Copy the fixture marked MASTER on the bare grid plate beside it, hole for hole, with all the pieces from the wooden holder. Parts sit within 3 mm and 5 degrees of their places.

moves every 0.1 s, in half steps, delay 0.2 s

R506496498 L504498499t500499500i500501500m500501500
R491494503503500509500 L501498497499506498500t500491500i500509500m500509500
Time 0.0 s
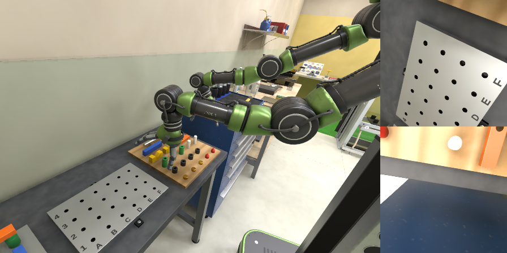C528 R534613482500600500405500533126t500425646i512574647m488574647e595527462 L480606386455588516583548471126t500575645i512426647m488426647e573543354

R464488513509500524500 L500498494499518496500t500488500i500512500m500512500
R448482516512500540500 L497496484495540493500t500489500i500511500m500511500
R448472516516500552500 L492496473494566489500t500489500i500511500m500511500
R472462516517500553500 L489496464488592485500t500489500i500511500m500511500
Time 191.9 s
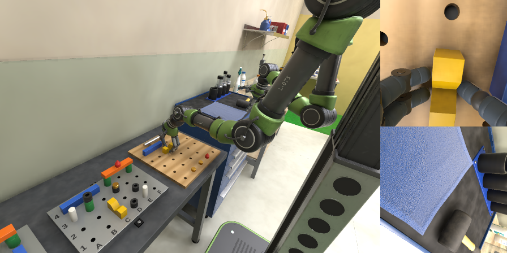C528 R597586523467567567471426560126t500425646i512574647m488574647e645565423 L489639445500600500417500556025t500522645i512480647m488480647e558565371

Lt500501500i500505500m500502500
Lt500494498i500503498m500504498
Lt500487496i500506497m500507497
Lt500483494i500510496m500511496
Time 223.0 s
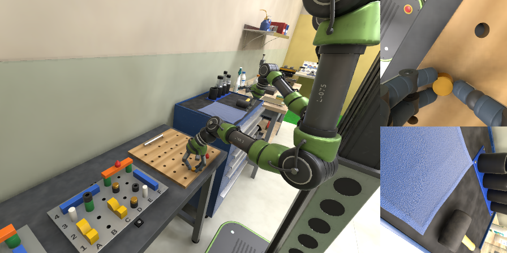C528 R597586523467567567471426560126t500425646i512574647m488574647e645565423 L521639411500600500400500508013t500517645i512485646m488487646e582566338

hold
Lt500492497
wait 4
L499502498
hold
hold
L499490498
L499476498
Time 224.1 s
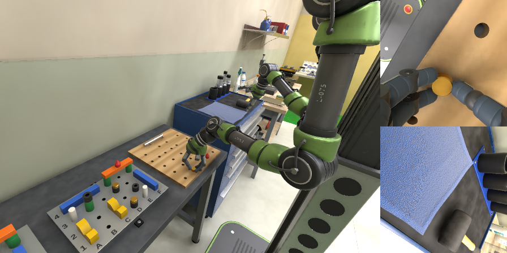C528 R597586523467567567471426560126t500425646i512574647m488574647e645565423 L521639411500600500400500508012t500516645i512486647m488487646e582566338

L500450500
L499430498500498500500
L490424491500494500500
L476434481500490500500
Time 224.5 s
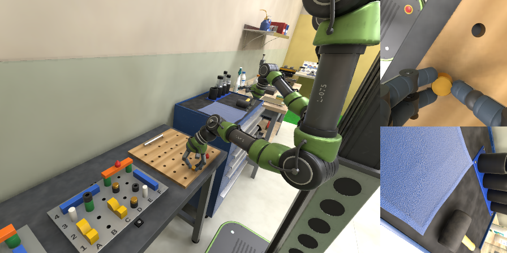C528 R597586523467567567471426560126t500425646i512574647m488574647e645565423 L521636411500600500400500508012t500516645i512485647m488487646e583566337

L449456465500480500500
L424476448499470498500
L397490431499458498500
L382496419499452498500
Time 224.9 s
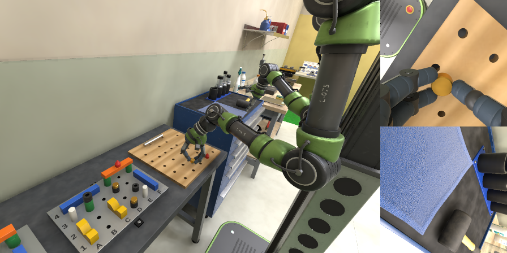C528 R597586523467567567471426560126t500425646i512574647m488574647e645565423 L517624408500600500400500502012t500516645i512485647m488487646e584565337

L371498412500448500500
L368500411500448500500i500508497
L368500409499448498500
L370500410499448498500
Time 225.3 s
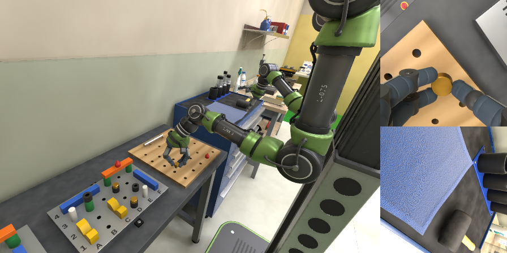C528 R597586523467567567471426560126t500425646i512574647m488574647e645565423 L498623396502600501403502476012t500516645i512485647m488487646e582567346

L379498416497452499500
L393498426498456501500
L420498443498468501500
L448498461499478503500
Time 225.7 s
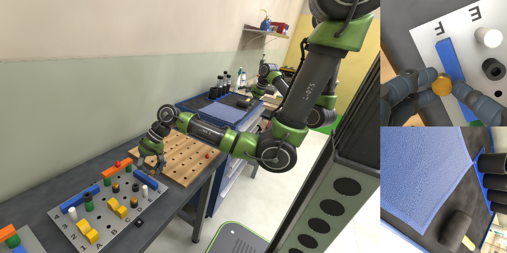C528 R597586523467567567471426560126t500425646i512574647m488574647e645565423 L476624381504600502415504448012t500516645i512486647m488487646e568567355

L474498480499488503500
hold
L499498498500498500500
hold
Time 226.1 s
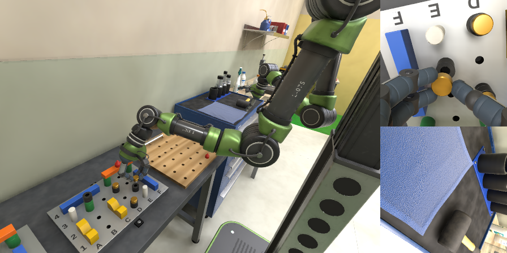C528 R597586523467567567471426560126t500425646i512574647m488574647e645565423 L464624373503600502424504435012t500516645i512486647m488487646e559566358

L500498500500500500500
hold
hold
L502504499
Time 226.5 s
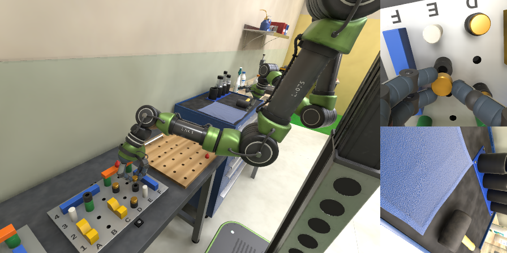C528 R597586523467567567471426560126t500425646i512574647m488574647e645565423 L464623373503600502424504435012t500516645i512486647m488487646e558566358

L504512501
L504518501
L504520501
L502518499
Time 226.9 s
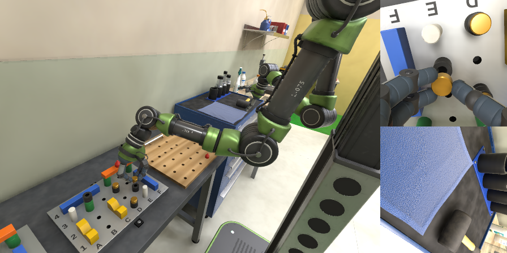C528 R597586523467567567471426560126t500425646i512574647m488574647e645565423 L464625373503600502424504435012t500516645i512486647m488487646e558566358

L502518499
L502516499
L502516499
L502514499
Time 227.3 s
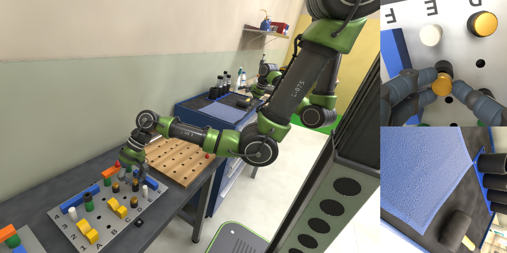C528 R597586523467567567471426560126t500425646i512574647m488574647e645565423 L464628373503600502424504435012t500516645i512486647m488487646e558566358

L502512499
L502508499
hold
hold
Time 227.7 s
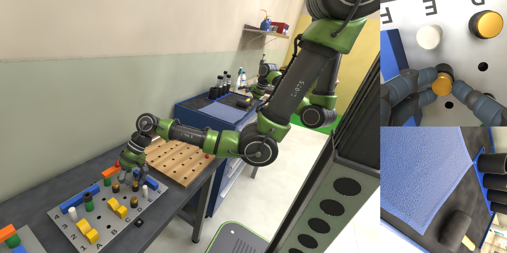C528 R597586523467567567471426560126t500425646i512574647m488574647e645565423 L464631373503600502424504435012t500516645i512486647m488487646e558566358

hold
Lt500496499i500504498m500503499
L502498499t500499500i500501500m500501500
L501496497t500502500i500499500m500498500
L501494497t500503500i500497500m500497500
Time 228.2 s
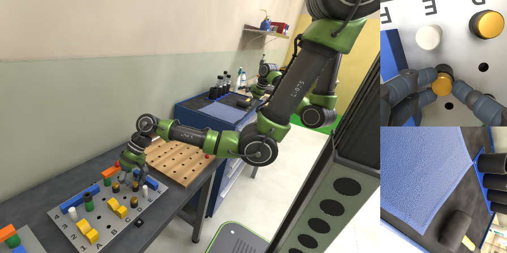C528 R597586523467567567471426560126t500425646i512574647m488574647e645565423 L464631373503600502424504435013t500516645i512485646m488487646e558566358

L502484499t500504500i500496500m500496500
L503472501t500507500i500492500m500491500
L502452512500506500500t500505500
L501440527500512500500i500496500m500495500
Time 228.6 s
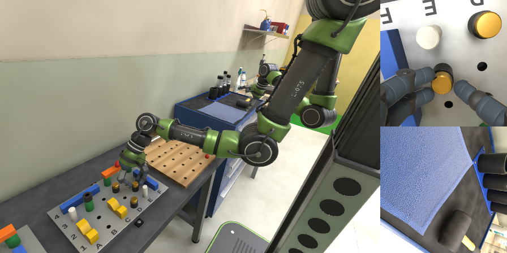C528 R597586523467567567471426560126t500425646i512574647m488574647e645565423 L464630373503600502424504435020t500520645i512482647m488483647e558566358

L501442557503524501500
L501456587504536501500
L501474616504548501500
L502488635504556501500
